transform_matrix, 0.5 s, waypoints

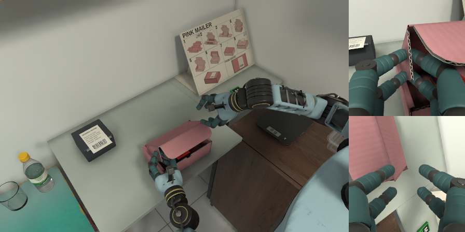R 493 -134 1043, 65 17 -74, 75 -29 60, 31, tips 19 -24 131, 19 24 131, -19 23 131, -19 -23 131. L 508 62 949, 95 -30 -4, -30 -95 -4, 0, tips 19 7 131, 19 -6 130, -19 -5 130, -19 8 131. Base. Camera 107 313 1639, 54 -43 -72, -63 -77 -1
right matrix: 0.111 0.748 0.654 0.493 0.941 -0.291 0.173 -0.134 0.319 0.596 -0.737 1.043; gripper: 0.031; thumb: 0.019 -0.024 0.131; index: 0.019 0.024 0.131; middle: -0.019 0.023 0.131; ring: -0.019 -0.023 0.131
left matrix: 0.024 -0.300 0.954 0.508 -0.053 -0.953 -0.298 0.062 0.998 -0.044 -0.039 0.949; gripper: 0.000; thumb: 0.019 0.007 0.131; index: 0.019 -0.006 0.130; middle: -0.019 -0.005 0.130; ring: -0.019 0.008 0.131
base: 0.000 0.000 0.000

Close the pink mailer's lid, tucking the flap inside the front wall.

right matrix: 0.003 0.830 0.558 0.484 1.000 -0.001 -0.003 -0.055 -0.002 0.558 -0.830 1.025
left matrix: 0.021 -0.304 0.953 0.507 -0.053 -0.952 -0.302 0.064 0.998 -0.045 -0.036 0.949; thumb: 0.019 -0.017 0.117; index: 0.019 0.022 0.113; middle: -0.019 0.023 0.112; ring: -0.019 -0.028 0.102
